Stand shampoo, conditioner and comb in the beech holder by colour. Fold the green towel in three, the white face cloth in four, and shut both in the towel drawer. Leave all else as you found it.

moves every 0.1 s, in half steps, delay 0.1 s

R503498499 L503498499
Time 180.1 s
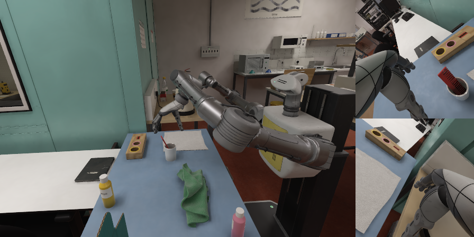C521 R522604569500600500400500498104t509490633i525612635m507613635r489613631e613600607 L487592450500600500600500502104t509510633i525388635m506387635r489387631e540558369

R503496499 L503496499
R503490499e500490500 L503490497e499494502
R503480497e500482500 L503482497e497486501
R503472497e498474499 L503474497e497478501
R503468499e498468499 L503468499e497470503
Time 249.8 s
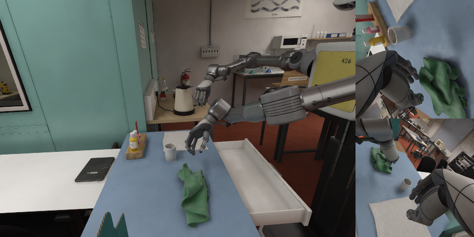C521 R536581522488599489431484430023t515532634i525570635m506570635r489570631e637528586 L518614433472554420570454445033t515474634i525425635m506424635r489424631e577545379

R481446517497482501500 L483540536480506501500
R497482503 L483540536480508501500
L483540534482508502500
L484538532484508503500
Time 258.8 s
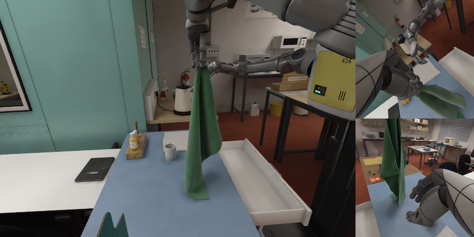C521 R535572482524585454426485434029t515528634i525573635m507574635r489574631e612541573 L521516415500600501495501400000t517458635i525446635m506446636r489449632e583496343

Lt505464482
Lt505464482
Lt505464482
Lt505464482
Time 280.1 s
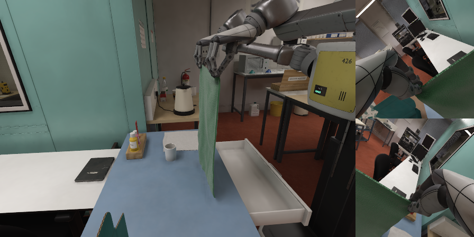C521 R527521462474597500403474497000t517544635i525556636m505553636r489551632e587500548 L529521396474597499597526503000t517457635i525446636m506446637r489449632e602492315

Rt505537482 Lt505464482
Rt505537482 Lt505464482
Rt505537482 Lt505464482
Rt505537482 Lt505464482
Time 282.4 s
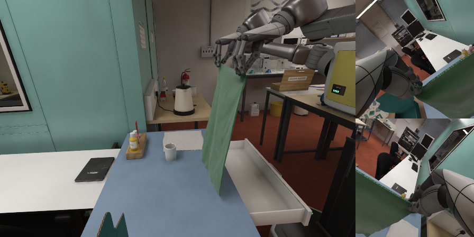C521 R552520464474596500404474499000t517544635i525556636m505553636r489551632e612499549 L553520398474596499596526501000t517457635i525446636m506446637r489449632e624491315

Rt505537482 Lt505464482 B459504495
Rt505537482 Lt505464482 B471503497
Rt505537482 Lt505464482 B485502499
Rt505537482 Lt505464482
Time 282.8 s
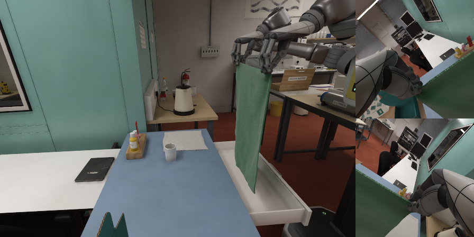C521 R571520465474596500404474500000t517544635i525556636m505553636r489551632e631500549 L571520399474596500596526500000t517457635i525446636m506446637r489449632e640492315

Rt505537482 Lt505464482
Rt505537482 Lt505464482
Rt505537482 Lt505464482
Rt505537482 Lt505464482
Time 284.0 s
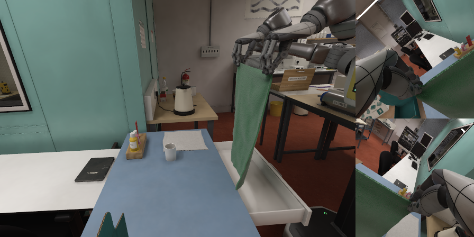C521 R571521465474597500403474500000t517544635i525556636m505553636r489551632e633500549 L571521398474597500597526500000t517457635i525446636m506446637r489449632e641491315

Rt505537482 Lt505464482
Rt505537482 Lt505464482
Rt505537482 Lt505464482
Rt505537482 Lt505464482
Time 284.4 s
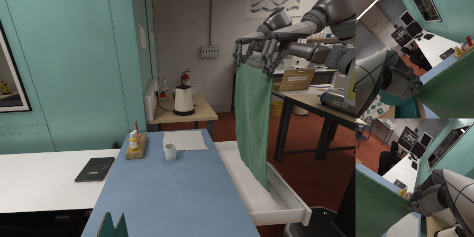C521 R571521465474597500403474500000t517544635i525556636m505553636r489551632e633500549 L571521398474597500597526500000t517457635i525446636m506446637r489449632e641491315

Rt505537482 Lt505464482
Rt505537482 Lt505464482
Rt505537482 Lt505464482
Rt505537482 Lt505464482
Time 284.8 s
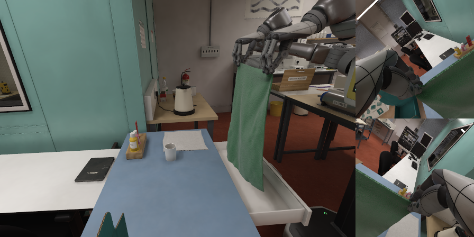C521 R571521465474597500403474500000t517544635i525556636m505553636r489551632e633500549 L571521398474597500597526500000t517457635i525446636m506446637r489449632e641491315

Rt505537482 Lt505464482
Rt505537482 Lt505464482
Rt505537482 Lt505464482
Rt505537482 Lt505464482
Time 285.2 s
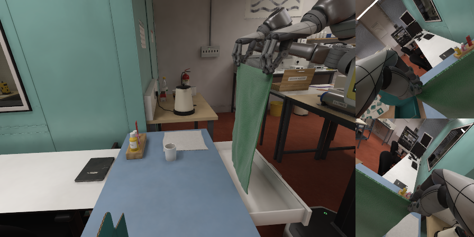C521 R571521465474597500403474500000t517544635i525556636m505553636r489551632e633500549 L571521398474597500597526500000t517457635i525446636m506446637r489449632e641491315

Rt505537482 Lt505464482
Rt505537482 Lt505464482
Rt505537482 Lt505464482
Rt505537482 Lt505464482
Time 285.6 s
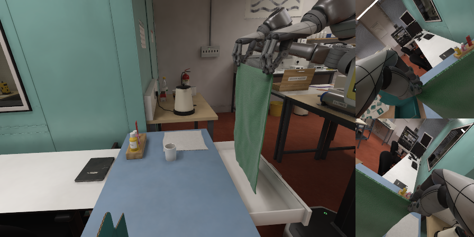C521 R571521465474597500403474500000t517544635i525556636m505553636r489551632e633500549 L571521398474597500597526500000t517457635i525446636m506446637r489449632e642491315

Rt505537482 Lt505464482
Rt505537482 Lt505464482
Rt505537482 Lt505464482
Rt505537482 Lt505464482
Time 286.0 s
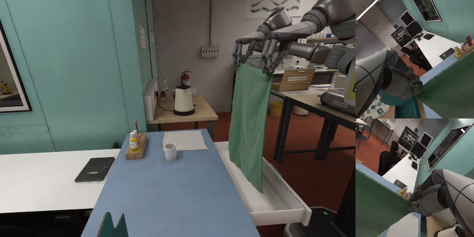C521 R571521465474597500403474500000t517544635i525556636m505553636r489551632e633500549 L571521398474597500597526500000t517457635i525446636m506446637r489449632e641491315

Rt505537482 Lt505464482
Rt505537482 Lt505464482
Rt505537482 Lt505464482
Rt505537482 Lt505464482
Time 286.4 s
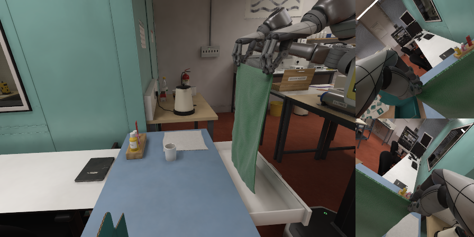C521 R571521465474597500403474500000t517544635i525556636m505553636r489551632e633500549 L571521398474597500597526500000t517457635i525446636m506446637r489449632e641491315

Rt505537482 Lt505464482
Rt505537482 Lt505464482
Rt505537482 Lt505464482
Rt505537482 Lt505464482
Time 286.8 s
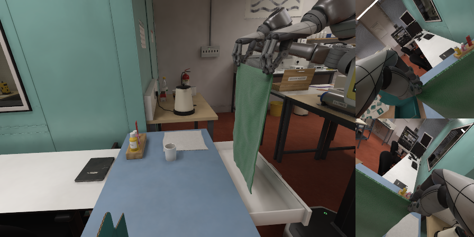C521 R571521465474597500403474500000t517544635i525556636m505553636r489551632e633500549 L571521398474597500597526500000t517457635i525446636m506446637r489449632e641491315

Rt505537482 Lt505464482
Rt505537482 Lt505464482
Rt505537482 Lt505464482
Rt505537482 Lt505464482
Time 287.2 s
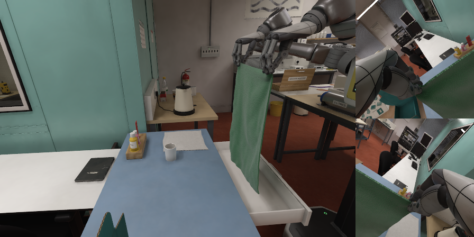C521 R571521465474597500403474500000t517544635i525556636m505553636r489551632e633500549 L571521398474597500597526500000t517457635i525446636m506446637r489449632e641491315

Rt505537482 Lt505464482
Rt505537482 Lt505464482
Rt505537482 Lt505464482
Rt505537482 Lt505464482
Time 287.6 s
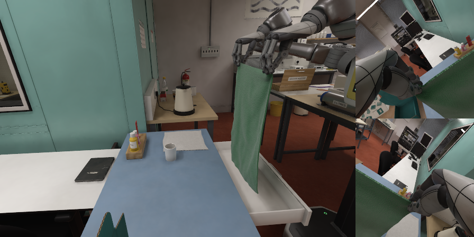C521 R571521465474597500403474500000t517544635i525556636m505553636r489551632e633500549 L571521398474597500597526500000t517457635i525446636m506446637r489449632e641491315

Rt505537482 Lt505464482
Rt505537482 Lt505464482
Rt505537482 Lt505464482
Rt505537482 Lt505464482
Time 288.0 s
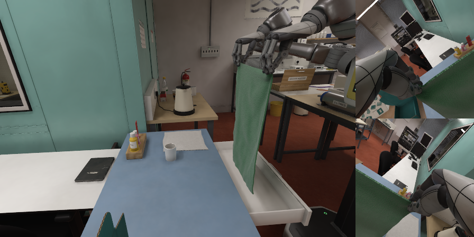C521 R571521465474597500403474500000t517544635i525556636m505553636r489551632e633500549 L571521398474597500597526500000t517457635i525446636m506446637r489449632e641491315

Rt505537482 Lt505464482
Rt505537482 Lt505464482
Rt505537482 Lt505464482
Rt505537482 Lt505464482
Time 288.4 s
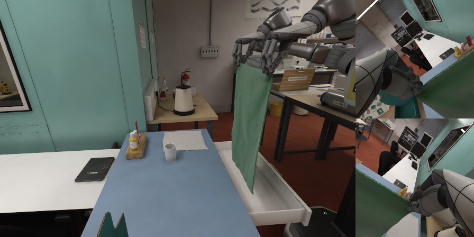C521 R571521465474597500403474500000t517544635i525556636m505553636r489551632e633500549 L571521398474597500597526500000t517457635i525446636m506446637r489449632e641491315

Rt505537482 Lt505464482
Rt505537482 Lt505464482
Rt505537482 Lt505464482
Rt505537482 Lt505464482
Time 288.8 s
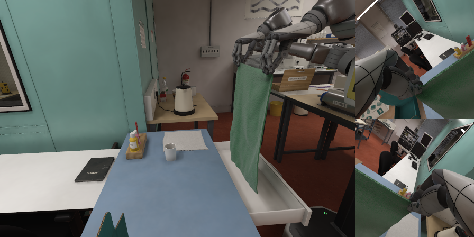C521 R571521465474597500403474500000t517544635i525556636m505553636r489551632e633500549 L571521398474597500597526500000t517457635i525446636m506446637r489449632e641491315

Rt505537482 Lt505464482
Rt505537482 Lt505464482
Rt505537482 Lt505464482
Rt505537482 Lt505464482
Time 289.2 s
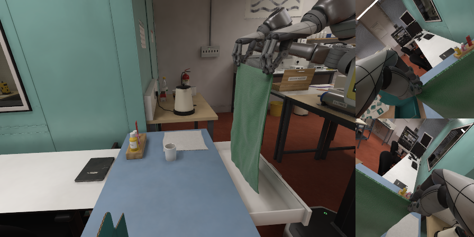C521 R571521465474597500403474500000t517544635i525556636m505553636r489551632e633500549 L571521398474597500597526500000t517457635i525446636m506446637r489449632e641491315

Rt505537482 Lt505464482
Rt505537482 Lt505464482
Rt505537482 Lt505464482
Rt505537482 Lt505464482
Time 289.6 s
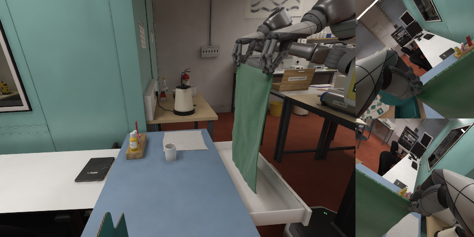C521 R571521465474597500403474500000t517544635i525556636m505553636r489551632e633500549 L571521398474597500597526500000t517457635i525446636m506446637r489449632e641491315

Rt505537482 Lt505464482
Rt505537482 Lt505464482
Rt505537482 Lt505464482
Rt505537482 Lt505464482
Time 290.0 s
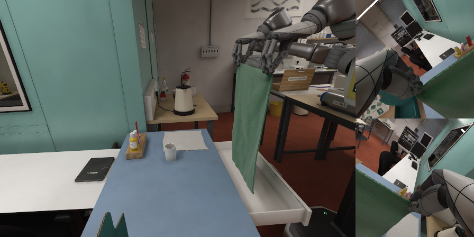C521 R571521465474597500403474500000t517544635i525556636m505553636r489551632e633500549 L571521398474597500597526500000t517457635i525446636m506446637r489449632e641491315

Rt505537482 Lt505464482
Rt505537482 Lt505464482
Rt505537482 Lt505464482
Rt505537482 Lt505464482
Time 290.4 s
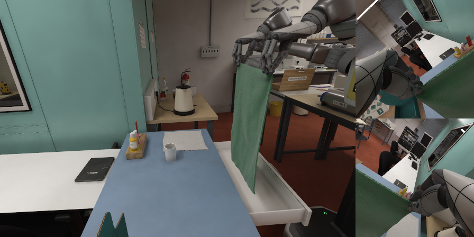C521 R571521465474597500403474500000t517544635i525556636m505553636r489551632e633500549 L571521398474597500597526500000t517457635i525446636m506446637r489449632e641491315

Rt505537482 Lt505464482
Rt505537482 Lt505464482
Rt505537482 Lt505464482
Rt505537482 Lt505464482
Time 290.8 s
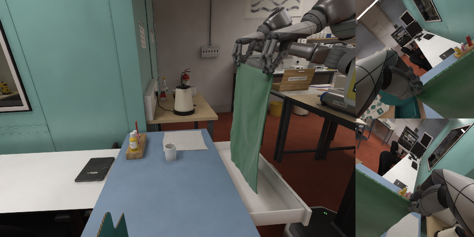C521 R571521465474597500403474500000t517544635i525556636m505553636r489551632e633500549 L571521398474597500597526500000t517457635i525446636m506446637r489449632e641491315

R503500499501500496500t505537482 L503502499499500496500t505464482
R501512496502498484500t505537482 L501514496500498483500t505464482
R500524494500498470500t505537482 L503524492500498470500t505464482
R498528493500498466500t505537482 L505530491501498467500t505464482
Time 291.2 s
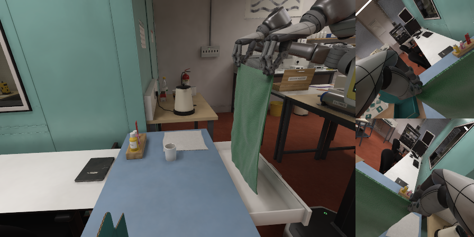C521 R571522464479598501402479499000t517544635i525556636m505553636r489551632e632499548 L571522398480598500598520501000t517457635i525446636m506446637r489449632e641491316

R496528492500496464500t505537482 L505530491502496465500t505464482
R497530490500496464500t505537482 L503530491500496464500t505464482
R496530492500498466500t505537482 L500530494500498466500t505464482
R489528494501498473500t505537482 L493528495501498473500t505464482
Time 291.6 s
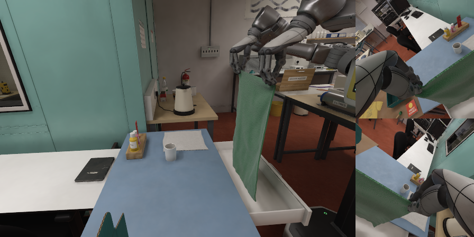C521 R571529462506600500400506497000t517544635i525556636m505553636r489551632e629500543 L573530396507600500600493503000t517457635i525446636m506446637r489449632e639491319

R478526496500498481500t505537482 L482526496500500481500t505464482
R469524497500500489500t505537482 L470524495500500489500t505464482
R462524499500500494500t505537482 L463524497499500496500t505464482
R458526500501500496500t505537482 L458524498499500497500t505464482e478514526
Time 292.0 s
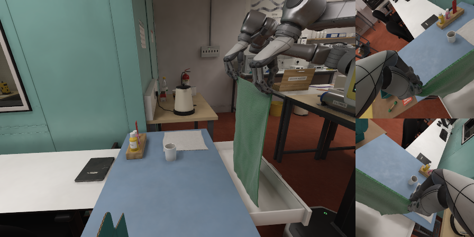C521 R568535461522598501403522496000t517545635i525556636m505553636r489551632e625502538 L570535395522598501597478503000t517457635i525446636m506446637r489449632e635494323

R460526498501500498500t505537482 L460526498499500497500t505464482e480514525
R471530498t505537482 L471528498501500498500t505464482
R485534499500500500500t505536481 L485534499t505464482
R504540501t505536481e497518501 L503538499t505464482
